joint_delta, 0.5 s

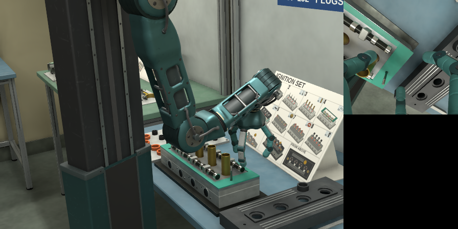R joints -72 7 107 44 -109 102, 108 338 137, -1 3 -100, 97 -24 -2, 84, tips 0 -53 152, 43 25 153, -43 25 152. Torso joints 845. Base. Camera 828 -746 715, -65 69 -33, 74 67 -6

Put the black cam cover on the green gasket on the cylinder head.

R678545325464511327499t500503500i501501500m499500500 B500500500
